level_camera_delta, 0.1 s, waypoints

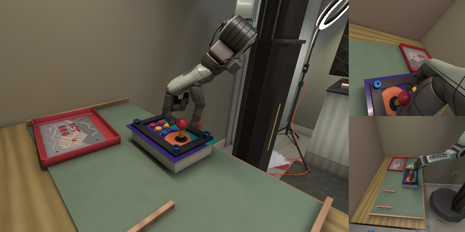R 28 242 502, 1 100 0, -99 0 14, 25, tips 19 26 149, 19 87 150, 8 54 83, -13 50 73. Base. Camera 1166, 1 41 91, 100 -3 0

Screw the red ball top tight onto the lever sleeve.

R500501500499449500498t500501500i501499500m499499507r500498507 B500500500
